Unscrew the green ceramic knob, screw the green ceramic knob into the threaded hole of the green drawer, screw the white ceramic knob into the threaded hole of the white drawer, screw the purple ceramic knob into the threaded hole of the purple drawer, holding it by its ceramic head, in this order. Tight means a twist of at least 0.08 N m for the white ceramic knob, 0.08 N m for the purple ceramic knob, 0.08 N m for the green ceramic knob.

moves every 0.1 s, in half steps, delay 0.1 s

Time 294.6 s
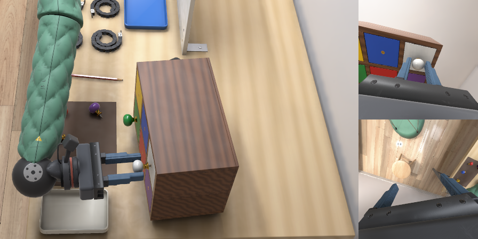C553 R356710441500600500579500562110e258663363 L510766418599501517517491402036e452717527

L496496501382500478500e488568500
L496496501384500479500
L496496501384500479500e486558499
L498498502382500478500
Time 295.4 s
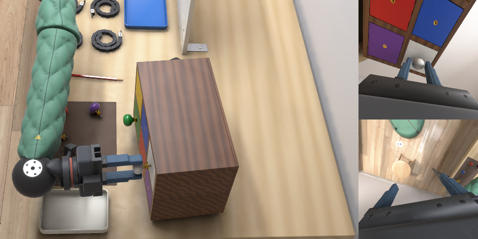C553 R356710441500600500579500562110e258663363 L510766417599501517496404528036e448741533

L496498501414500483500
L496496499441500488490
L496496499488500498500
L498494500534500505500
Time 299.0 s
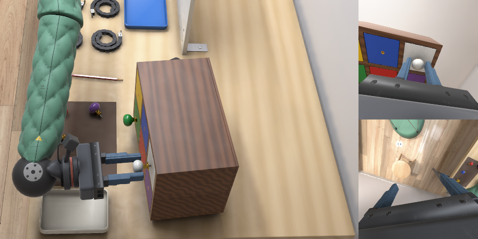C553 R356710441500600500579500562110e258663363 L510766418599501516516480403036e452720528

L496496499382500478500
L496496501384500479500e486564499
L496496501382500478500
L496494501384500479500e484558499
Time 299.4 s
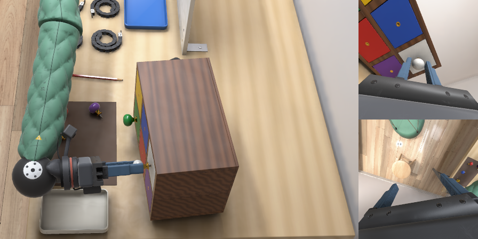C553 R356710441500600500579500562110e258663363 L510765417599500517508411455036e450732531

L496498501384500481500
L498496500382500480500
L498498502382500478500e479558492
L496496501388500480500
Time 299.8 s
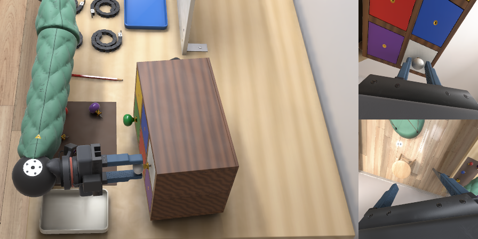C553 R356710441500600500579500562110e258663363 L510766418599500517494408538036e447744534

L496494499409500484500
L496496499443500489490
L496496499489500496500
L496496501532500504500
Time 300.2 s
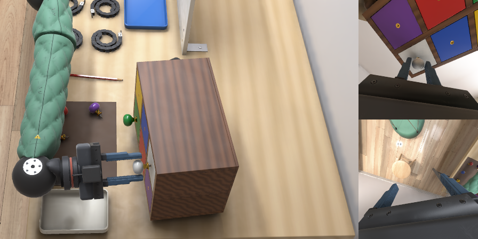C553 R356710441500600500579500562110e258663363 L510766418599500517488433573029e445750534

L498494502575500513500e508466481
L498494502603500516500
L498494502615500519500e513446478
L498494502616500519500
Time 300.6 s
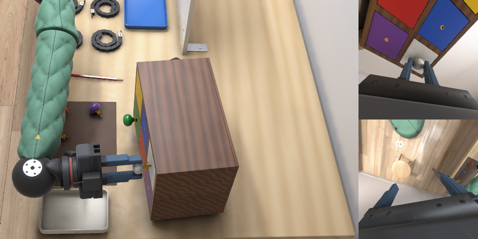C553 R356710441500600500579500562110e258663363 L510766418599500517498401516029e448741533

L498494502620500520500
L498494502618500520500e505450473
L498494502617500517500
L498494502617500517500
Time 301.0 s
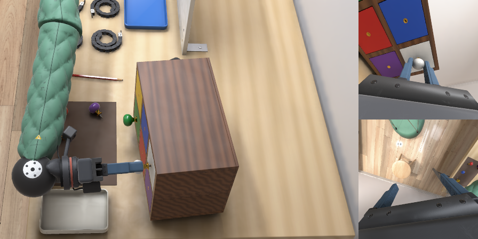C553 R356710441500600500579500562110e258663363 L510766418599500517511425434029e451729531

L498494502619500518500e500450467
L498494502618500520500
L498494500616500519500
L498494500618500520500e493454462
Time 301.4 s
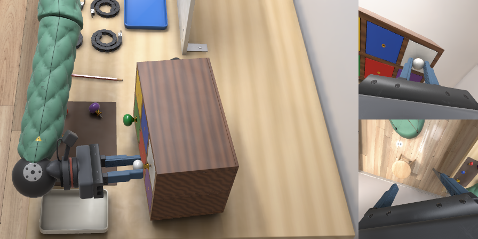C553 R356710441500600500579500562110e258663363 L510766418599500517517505402029e452717526

L498494500616502519500
L498494502618500520500
L500494502618500520500e487454451
L498494502616500519500
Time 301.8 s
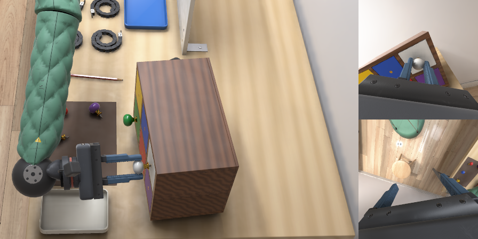C553 R356710441500600500579500562110e258663363 L510766418599500517510579440029e451705521

L498494502618500520500
L498494502603500516507
L498494502522500502500e491500476
L498494502435500487500
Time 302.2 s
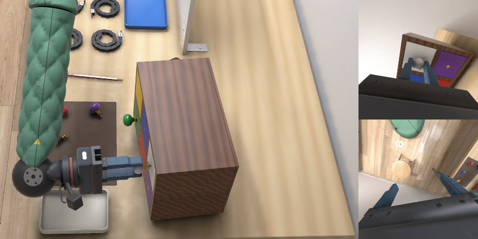C553 R356710441500600500579500562110e259663363 L510766418599500517501600495036e450696517

L498498502390500480500
L498498502384500481500
L498496500380500480500e501568515
L496496499382500478500
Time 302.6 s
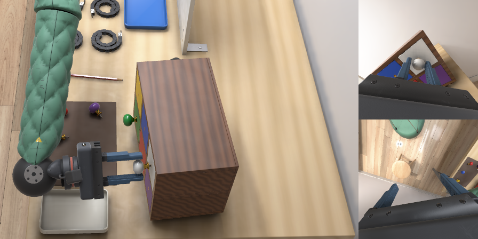C553 R356710441500600500579500562110e258663363 L510766418599501517513562422036e452708523

L494496499384500477500
L496498501384500479500e495562507
L498496502384500479500
L498496500382500478500
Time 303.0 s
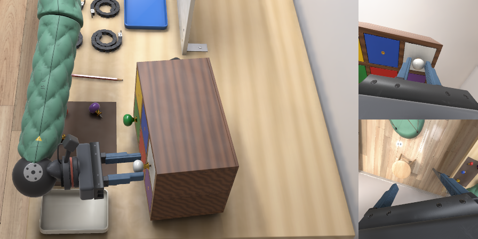C553 R356710441500600500579500562110e258663363 L510766418599500517516479404036e452720528

L498498502384500479500
L496496501382500478500e487560504
L496496501382500478500
L496494499382500478500
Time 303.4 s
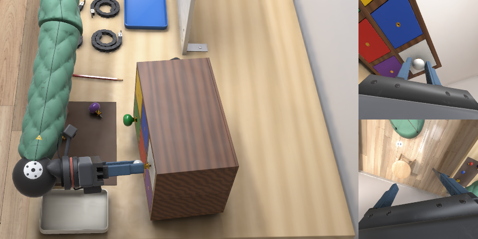C553 R356710441500600500579500562110e258663363 L510765418599500517508411454036e450732531

L496498501382500478500e482560498
L496496501382500478500
L498496500382500480500
L498498500385500481500e477560493
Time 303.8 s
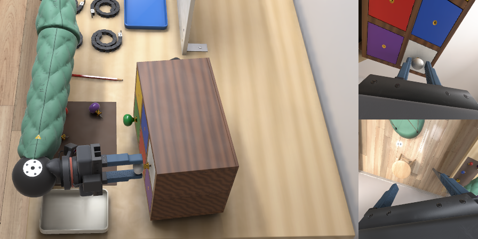C553 R356710441500600500579500562110e258663363 L510766418599500517496404527036e448741533

L496496499407500484500
L496494501441500488490
L496496501489500496500
L496496501534500505500
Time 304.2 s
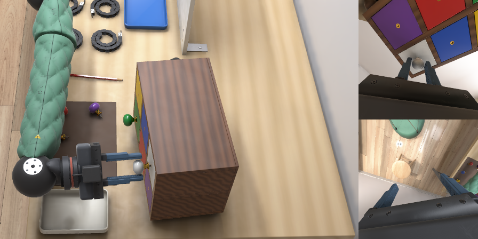C553 R356710441500600500579500562110e258663363 L510766418599500517488433573029e445750534

L498494502575500511500e508466481
L498494502603500516500
L498494502616500519500
L498494502620500520500e509448473
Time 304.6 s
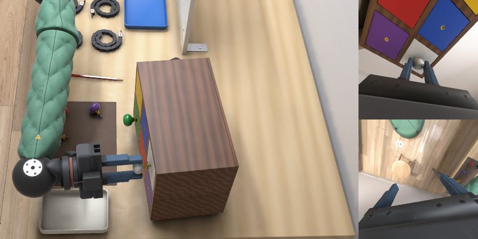C553 R356710441500600500579500562110e258663363 L510766418599500517498401514028e448741533

L498494502616500519500
L498494502615500519500
L498494502617500517500e504452468
L498494502617500517500
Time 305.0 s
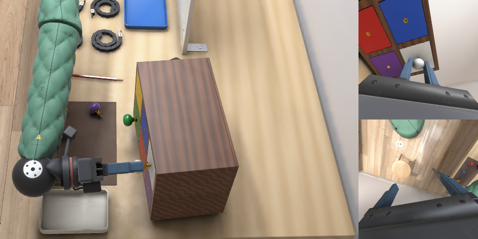C553 R356710441500600500579500562110e258663363 L510766418599500516511426434028e451729531

L498494502618500520500
L498494500618500520500e498448461
L498494500617500517500
L498494500616500519500
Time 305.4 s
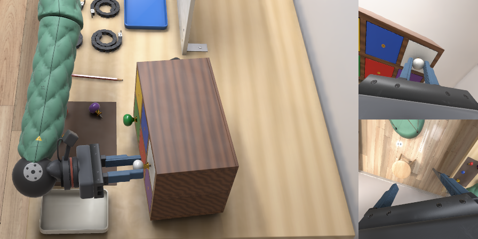C553 R356710441500600500579500562110e258663363 L510766418599500517517504402028e452716526

L498494500616500519500
L498494502618502520500e491450455
L498494502618502520500
L498494502616500519500
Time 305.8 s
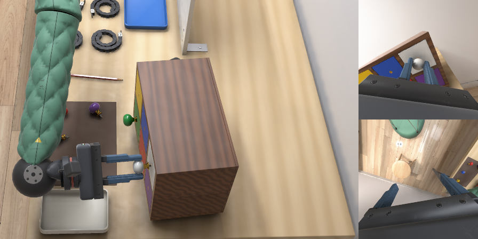C553 R356710441500600500579500562110e258663363 L510766418599500516510580441028e451704521

L498494502616500519500
L498494502609500518500
L498494502569500510500
L498494502526500503500
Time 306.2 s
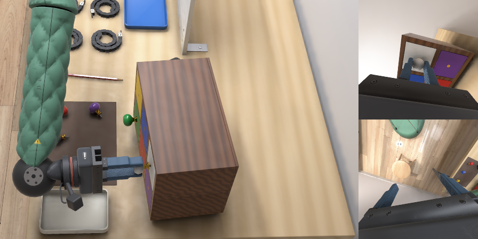C553 R356710441500600500579500562110e259663363 L510766418599500516498600509028e449695516

hold
hold
L498494502451500492508e499532494
L498494502402500482500
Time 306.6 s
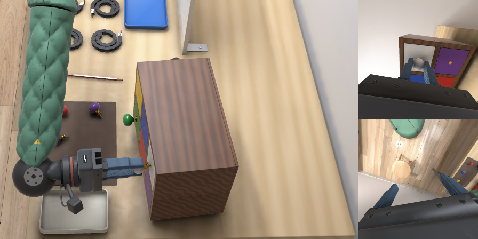C553 R356710441500600500579500562110e259663363 L510766418599501516500600499028e449696516

L498494502380498480500
L498498502382498480500
L498498500382500478500e500570510
L498498502382500478500
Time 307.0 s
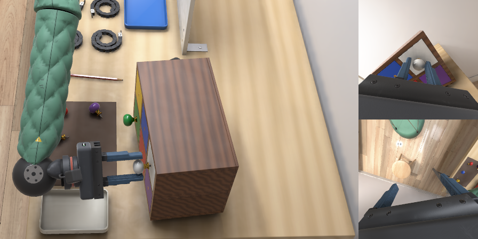C553 R356710441500600500579500562110e258663363 L510766418599501517513562422036e452708523

L496496499384500479500
L496496501382500478500e495566507
L498496502382500478500
L496496501384500479500
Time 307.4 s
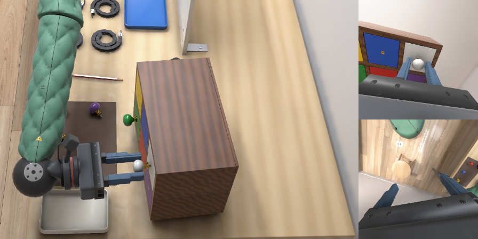C553 R356710441500600500579500562110e258663363 L510766418599500517516479404036e452720528

L496498501382500478500e488564500
L496498501382500478500
L498496500384500479500
L498498502382500480500e484564499
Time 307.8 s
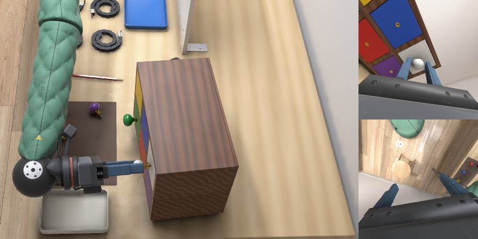C553 R356710441500600500579500562110e258663363 L510766418599500517508411454036e450733531

L496496501382500480500
L496494501384500479500
L496496499384500479500e477558491
L498496500388500480500
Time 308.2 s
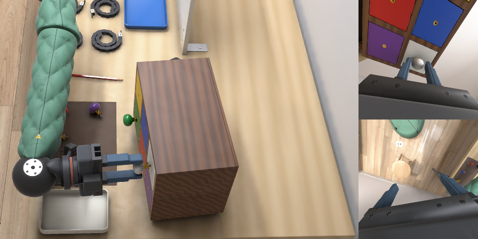C553 R356710441500600500579500562110e258663363 L510766418599501517494407538036e447744534

L496496499407500484500
L496498501441500488489
L496494501489500496500e495506485
L496496501534500505500
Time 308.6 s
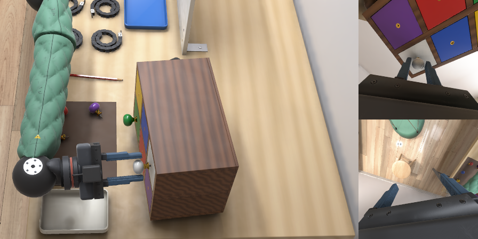C553 R356710441500600500579500562110e258663363 L510766418599500517488433573029e445750534

L498494502575500513500
L498494502603500516500e511456478
L498494502615500519500
L498494500616500519500
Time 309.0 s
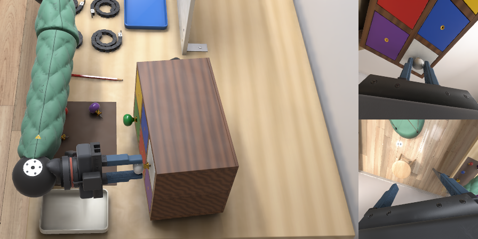C553 R356710441500600500579500562110e258663363 L510766418599500517498401515029e448741533

L498494500617500517500e507450473
L498494500619500518500
L498494502618500520500
L498494502618500520500e502450470
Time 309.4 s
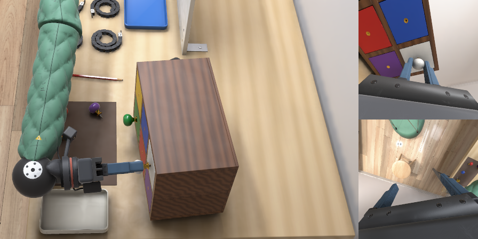C553 R356710441500600500579500562110e258663363 L510766418599500517512425434029e451729531

L498494502618502520500
L498494500618502520500
L498494500618500520500e496452458
L498494500615500517500
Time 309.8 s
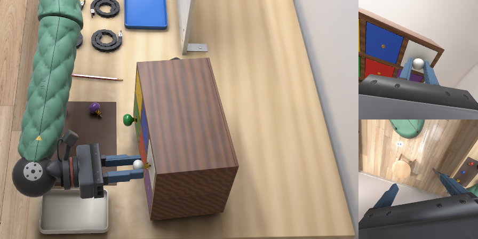C553 R356710441500600500579500562110e258663363 L510766418599501517517493402029e452720528

L498494500616502519500
L500494502618502520500e492454460
L500496502616500519500
L498494502616500519500
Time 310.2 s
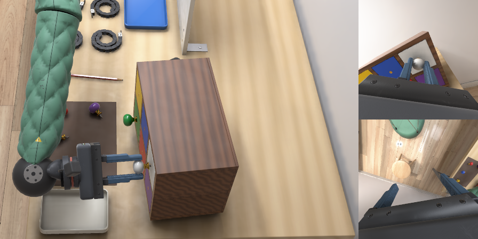C553 R356710441500600500579500562110e258663363 L510766418599500516510580440029e451705521

Re503510496 L498494502616500519500e482454447
L498494502603500516510
L498494502522500502507
L498494502433500487500
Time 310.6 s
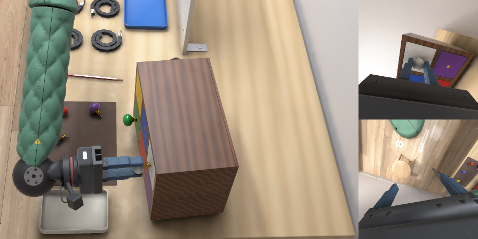C553 R356710441500600500579500562110e259663363 L510766418599501516500600494032e450696517

L500494502392500480500
L498498502380500480500e503570515
L496498499382500480500
L496496499384500479500
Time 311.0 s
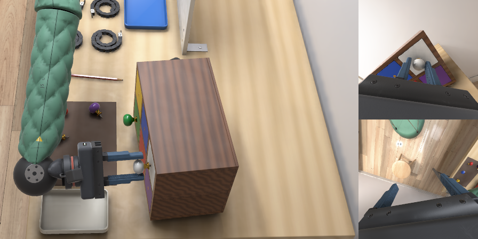C553 R356710441500600500579500562110e258663363 L510766418599501516512562422036e452708523

L496496499384500479500e496566507
L496496501384500479500
L496496501382500478500
L498496502382500480500e490568500
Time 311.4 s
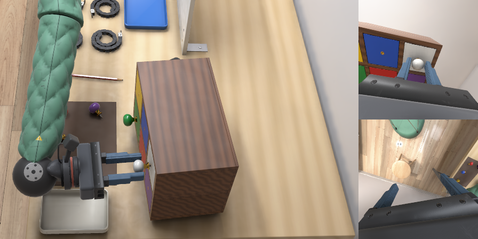C553 R356710441500600500579500562110e258663363 L510766418599500516516480403036e452721528

L498496502382500480500
L496496501382500478500e486562497
L496498501384500479500
L496496499384500479500
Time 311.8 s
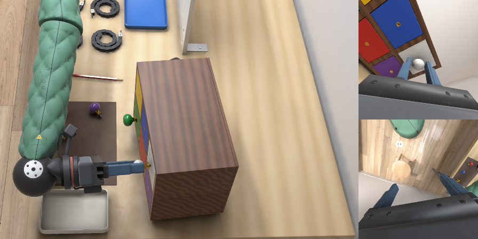C553 R356710441500600500579500562110e258663363 L510766418599500516508411454036e450732532

L498498502382500480500e483560495
L496496501382500480500
L496494499382500478500
L496498499386500479500e476560489
